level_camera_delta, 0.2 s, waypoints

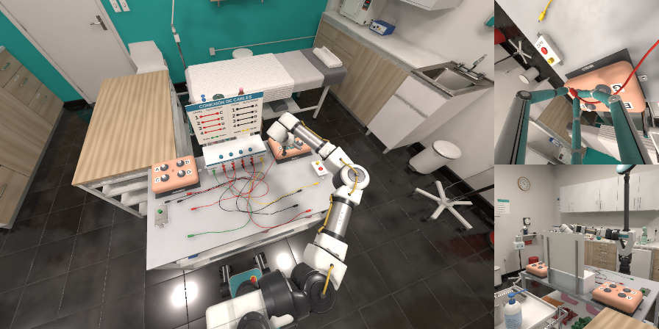R 291 793 651, 53 78 35, -68 13 72, 17, tips 0 -27 199, 9 5 201, -7 4 200. Base. Camera 974, 0 84 55, 100 0 0

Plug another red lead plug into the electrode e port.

R492490529509510521485t500500500i492499498m507499498 B500500500
